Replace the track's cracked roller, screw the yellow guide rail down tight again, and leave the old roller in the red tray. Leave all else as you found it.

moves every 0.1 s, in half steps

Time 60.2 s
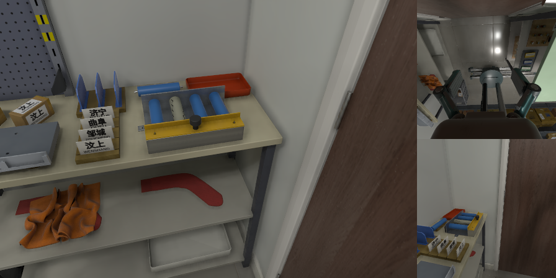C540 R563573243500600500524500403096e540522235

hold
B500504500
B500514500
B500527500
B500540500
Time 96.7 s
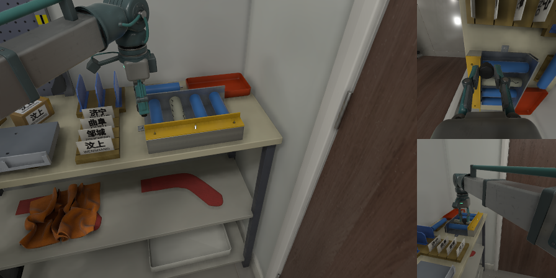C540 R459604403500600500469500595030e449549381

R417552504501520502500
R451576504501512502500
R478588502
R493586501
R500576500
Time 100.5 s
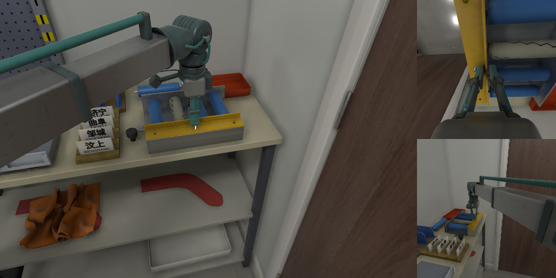C540 R494616406500600500475500597012e479559386

hold
hold
hold
hold
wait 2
R500488500
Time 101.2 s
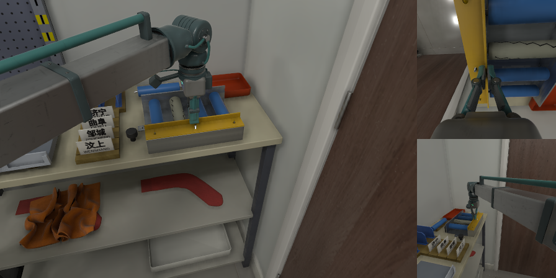C540 R494616406500600500475500597003e479559386

R500474500
R500460500
R501454502500502500500
R514458507500512500500
R527466514500526500500
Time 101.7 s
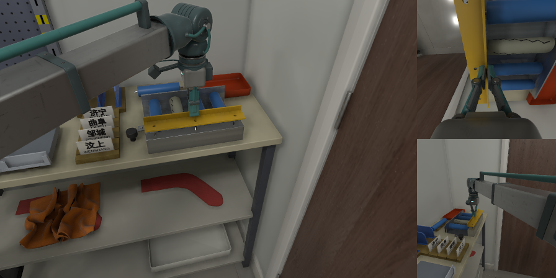C540 R494609407500600500477500597003e480553386

R540480516500536500500
R545490520500542500500
R549498522499544498500
R549500524499546498500
R548500523500546500500
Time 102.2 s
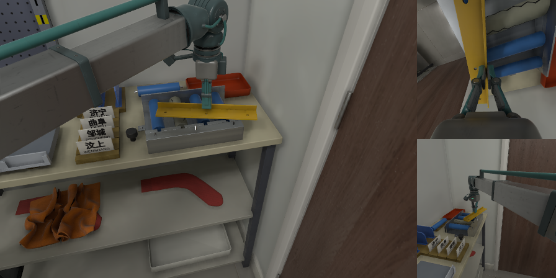C540 R504606411500600500507500600003e489551391

R549500522500546500500
R549498522500546500500
R549498522500546500500
R548498523500546500500
R548500523500546500500
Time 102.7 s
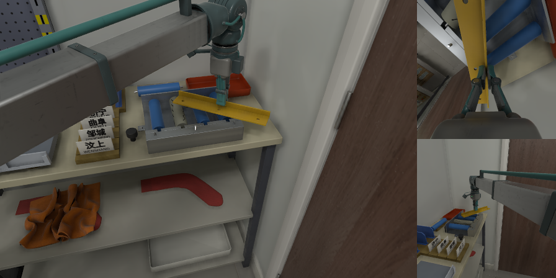C540 R514607416500600500541500591003e499551396

R549500522500546500500
R550500523500546500500
R549498522500546500500
R549498522500546500500
R549498522500546500500
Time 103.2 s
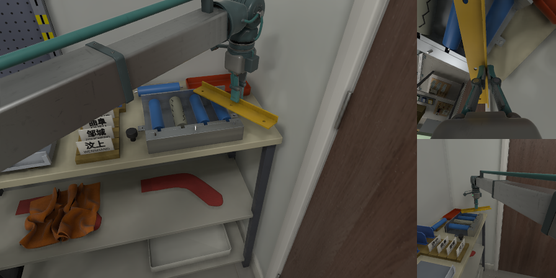C540 R525607421500600500570500572003e509551401

R549498522500546500500
R549498524500546500500
R548498523500546500500
R548500523500546500500
R546506521500544500500
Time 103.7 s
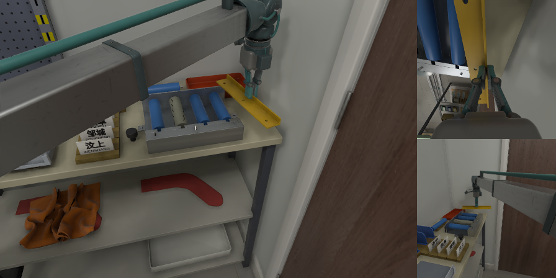C540 R535607426500600500590500544003e519551407

R541526518500538500500
R533552514500528500500
R519576507500518500500
R508588504
R501580502
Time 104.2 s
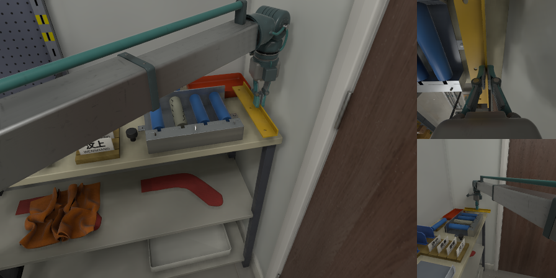C540 R542618428500600500597500525003e525561410

R500564500
R500542500
R500526500
hold
R499506498500500500516
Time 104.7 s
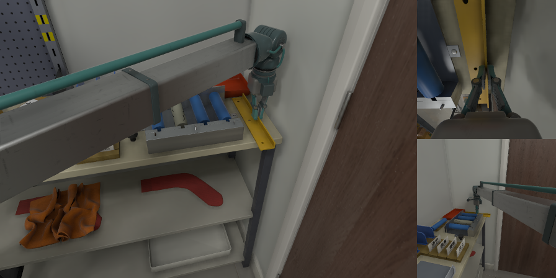C540 R542628428500600500597500525003e525570410

hold
hold
R500500500
hold
hold
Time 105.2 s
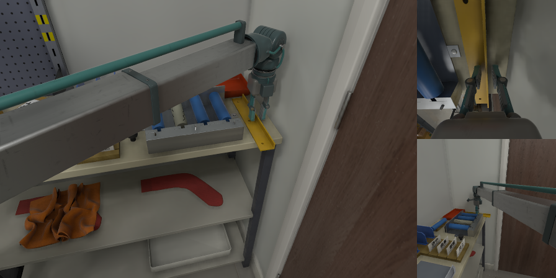C540 R542628428500600500597500524022e525570410

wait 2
R500474500
R497444500500500500528
R486410499
R469400497
R434420492503500500500
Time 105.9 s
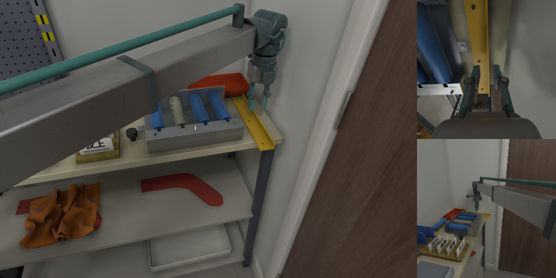C540 R540616428500600500597500524031e523559409

R400456489
R375484484504500502500
R365498485504500502500
R365502485504500502500
R365504485504500502500
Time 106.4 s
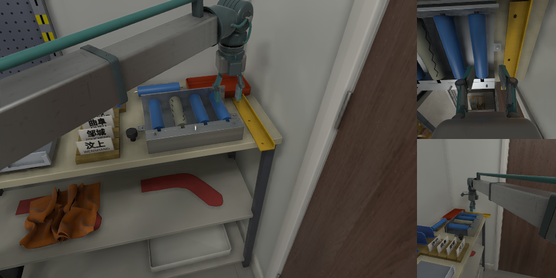C540 R515611425499600503597500524050e500555404

R365504485504500502500
R365504485504500502500
R371510485504500502500
R383520488504500502500
R420540491
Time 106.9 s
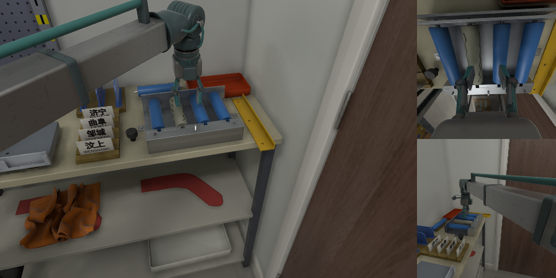C540 R487612422499600506597500524050e474556398

R459556495
R489562499
R497556500
R498540501
R500520500
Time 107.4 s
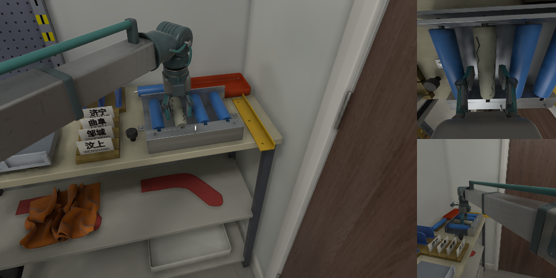C540 R482624422498600507597500524050e469566396

hold
hold
R500500500500500500479
hold
hold
hold
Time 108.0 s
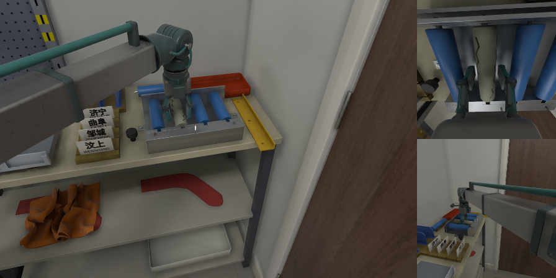C540 R482625422498600507597500524043e470567396

hold
hold
hold
R500500500500500500492
hold
hold
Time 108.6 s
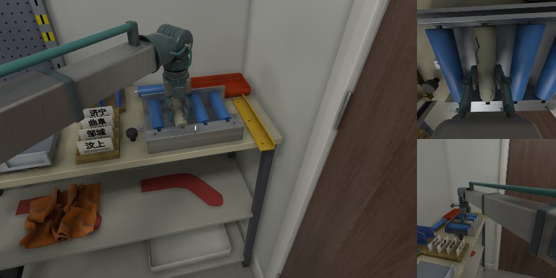C540 R482625422498600507597500524034e470567396

hold
hold
hold
R500492500492500496500
R500484500482500494500
R500476503471498493500
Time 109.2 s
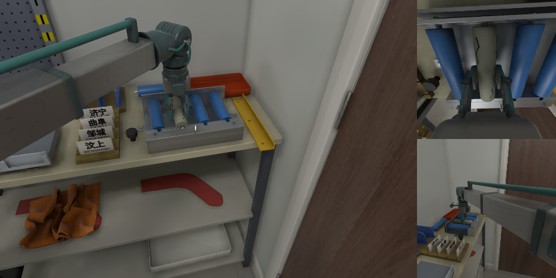C540 R482623422500600501597499524034e469566399

R500472503465500493500
R500474497471500493500
R503478487481500495500
R505482481
R506478476
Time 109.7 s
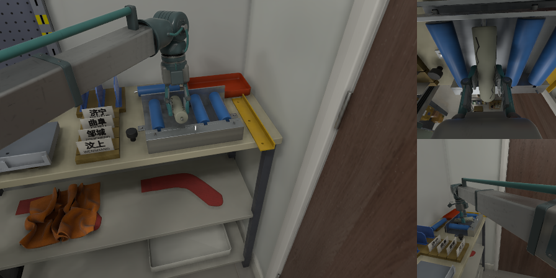C540 R482618420504599484597500525034e467562407

R506452482
R504424492500502500500
R506406508502510499500
R512410524504520499500
R519438539504532499500
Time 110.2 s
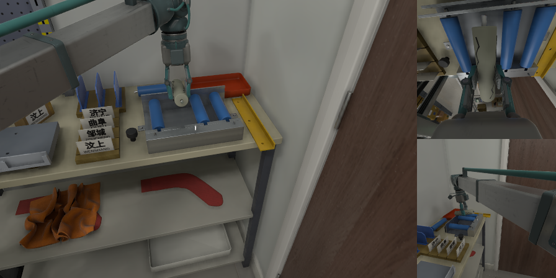C540 R484602420503599486598499518034e469549406

R525472549507540499500
R528496555507544499500
R529508557509546498500
R528510555509546498500
R528512555509546498500
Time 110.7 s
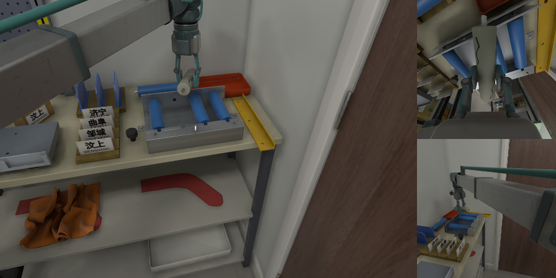C540 R490602432500600490599498485034e476547415

R528512555509546498500
R530512555509546498500
R529512557509546498500
R529512557509546498500
R528514555509546498500
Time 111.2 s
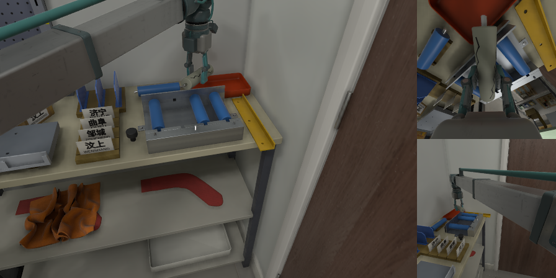C540 R495604443500600496589499455034e483549424

R529512554509546498500
R529512554509546498500
R529512557509546498500
R529512557509546498500
R529512557509546498500
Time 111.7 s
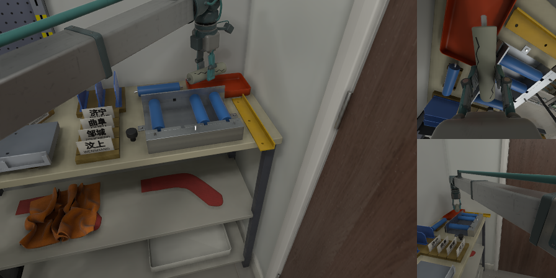C540 R502607456501600503566501425034e488551432

R528510555509546498500
R528510555509546498500
R528510555509546498500
R528512552507544499500
R524510545507538499500
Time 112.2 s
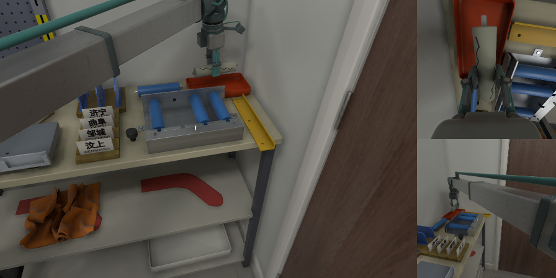C540 R508610468504600508538506407034e493554441

R518508534504530499500
R511504519504518499500
hold
R501500502
hold
hold
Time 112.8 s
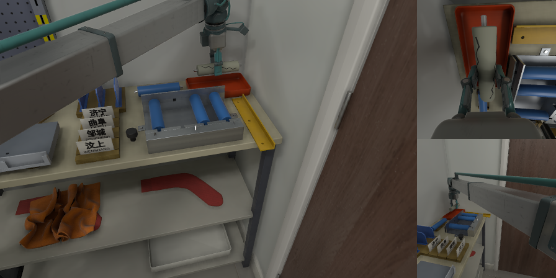C540 R510611471505599509527508404034e494555444

R499520498500504500500
R499544498500506500500
R499570498500508500500
R499578498
R499570498
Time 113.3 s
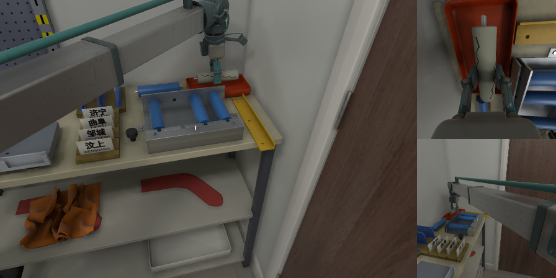C540 R510620471505599509524508403034e494563444

R499554498
R500532500
R500520500
R500510500
R500506500500500500511
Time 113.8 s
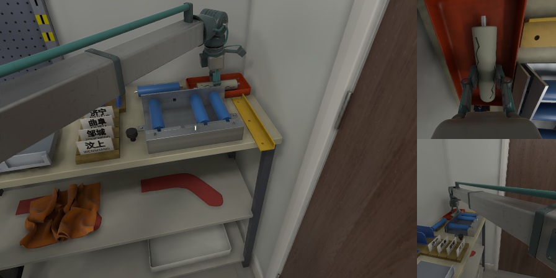C540 R510628471505599509524508403034e494571444

hold
hold
hold
hold
hold
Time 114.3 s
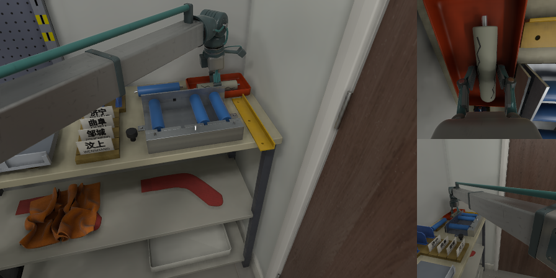C540 R510629471505599509524508403045e494571444

hold
hold
hold
hold
R500496500
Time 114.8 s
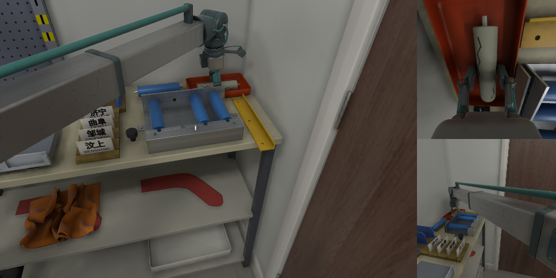C540 R510629471505599509524508403045e494571444

R500472500
R494444499498500501511
R471426496
R440428493496500501500
R405452488494500502500
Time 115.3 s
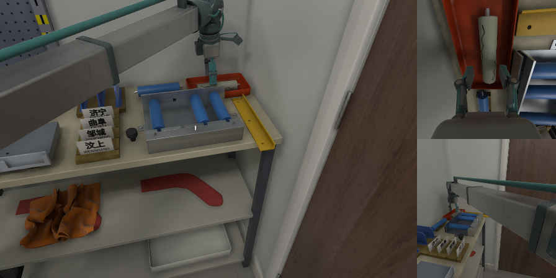C540 R504617470505600508523507403057e490561444

R378478484493498504500
R365498482493498504500
R361504480493498504500
R360504481493498504500
R365504482492498506500
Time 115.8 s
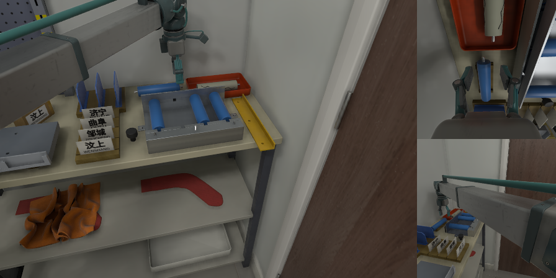C540 R475616466502600503525502403056e466559442

R386504485
R413502489495500504500
R448502494
hold
hold
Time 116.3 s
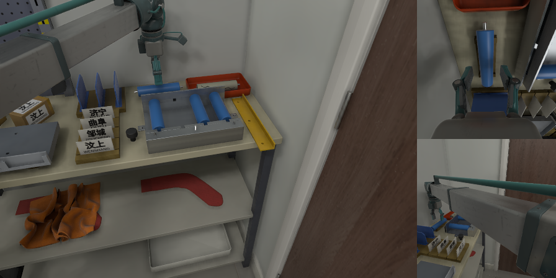C540 R461616464500600500525500403056e451560441

hold
R500500500
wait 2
R500516500
R498532501
R498548501
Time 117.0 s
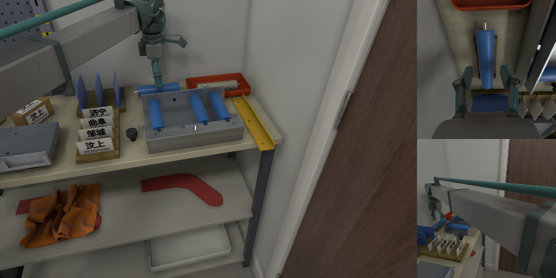C540 R460619464500600500525500403056e451562441

R498552501
R500548500
R500538500
R500526500
hold
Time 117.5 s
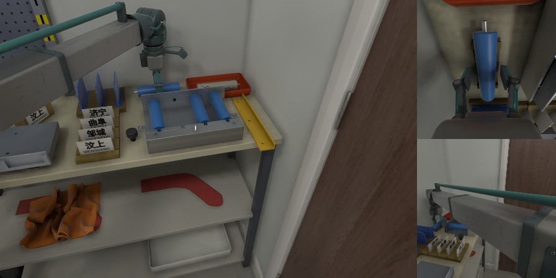C540 R460628465500600500525500403056e451570441

hold
hold
R500500500498500501473
hold
hold
hold
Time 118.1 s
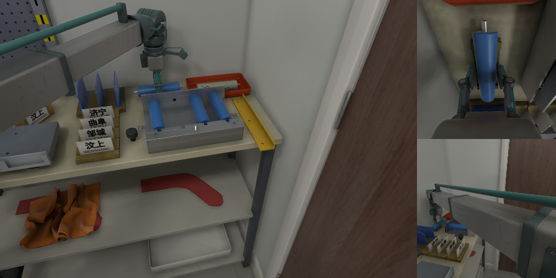C540 R460628464500600499525499403036e451570442

hold
hold
hold
R500500500502500499492
hold
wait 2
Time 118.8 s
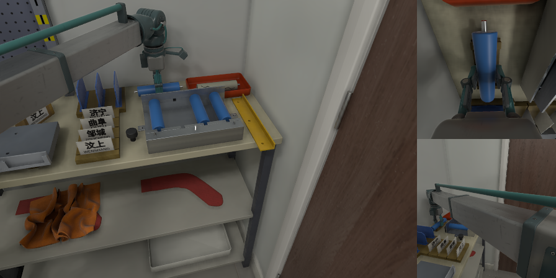C540 R460628464500600500525500403034e451570441

hold
hold
R501472502
R502442499500500500500
R503404495498496501500
R506390485498488501500
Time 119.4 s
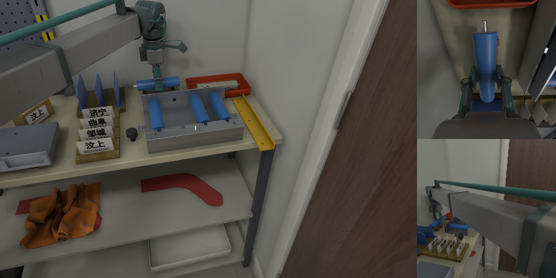C540 R460623465500600500525500403034e452563441

R512406474497474503500
R518436462494462502500
R523468455493456504500
R523484452493454504500
R523492452493452504500
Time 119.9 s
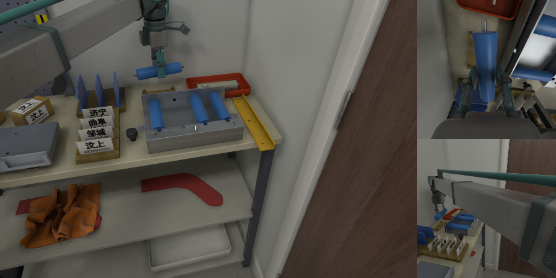C540 R464607457498600496549497413034e455551436

R522496451493452504500
R523498450491452505500
R523498450491454505500
R524496451494454505500
R523496452494454505500
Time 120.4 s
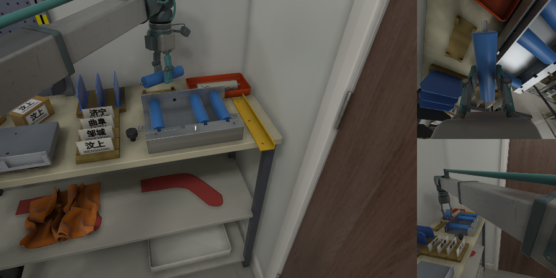C540 R469607447498599490574495433034e460551429

R523496452493452504500
R524498451493452504500
R524498451493452504500
R524496451493454504500
R523496452493454504500
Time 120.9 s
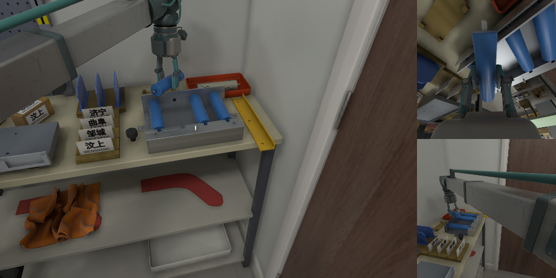C540 R474606437499599484593495464034e464551422

R523496452493452504500
R522496451493452504500
R523498450494452505500
R524498451494454505500
R524502454493454504500
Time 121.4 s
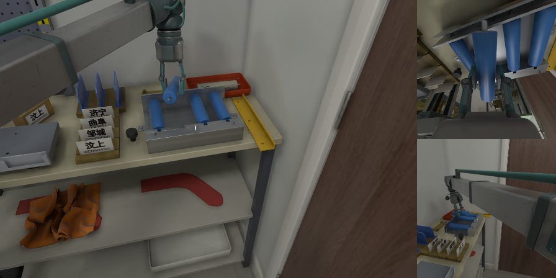C540 R479606426502598480600497498034e466551415

R519520461493458504500
R514542470494466502500
R508558485497478503500
R503560497
R500550503
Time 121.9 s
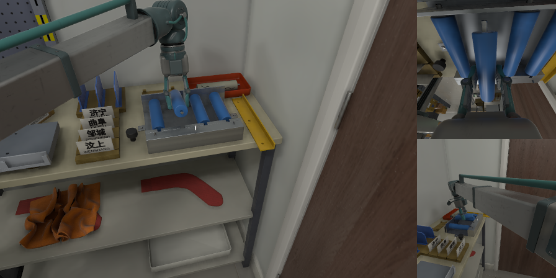C540 R482614420505597477597500524034e467559411

R500536503
R500520500
R500510500
hold
hold
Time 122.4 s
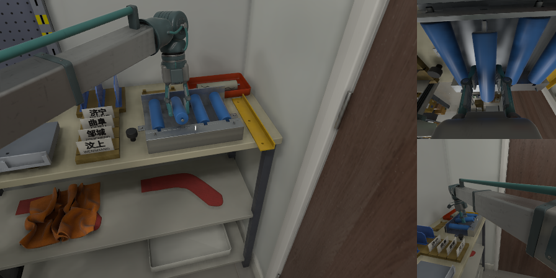C540 R482619420505597477597500524034e467563411

hold
R500500503
R498500507
R498502510
R496502511
R496502511
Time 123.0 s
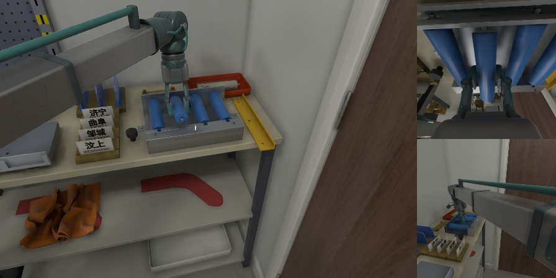C540 R482619422505597477597500524034e467564412

R496502511
R496502511503500500500
R498504507506500501500
R498508504511500501500
R500510500515500503500
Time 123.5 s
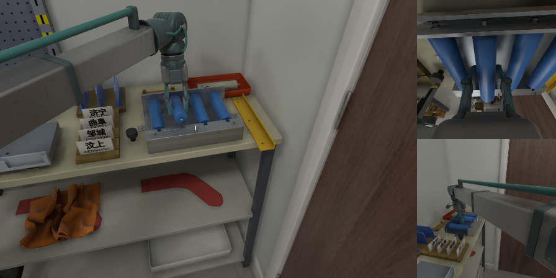C540 R481621423505598481597500524034e466564413

R500512500517500504500
R502510499517500504500
R502512499517500504500
R500512497517500504500
R500510500517500504500
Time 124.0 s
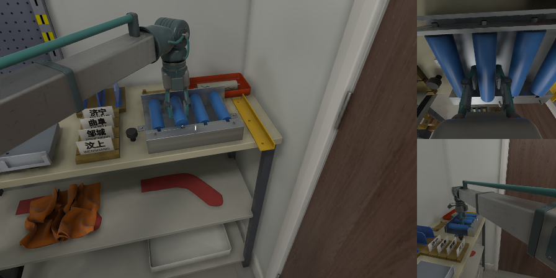C540 R481623423502600492597500524034e468566406

R500510500515500503500
R500508500513500503500
hold
R499502498503500500514
hold
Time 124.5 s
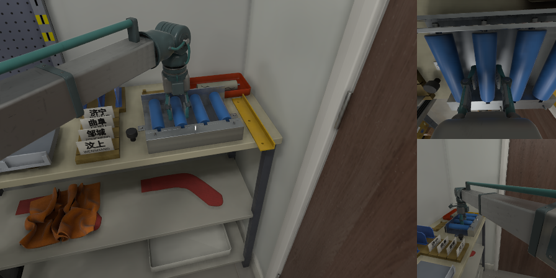C540 R481625423500600500597500524037e468567402

R500500500
hold
hold
hold
hold
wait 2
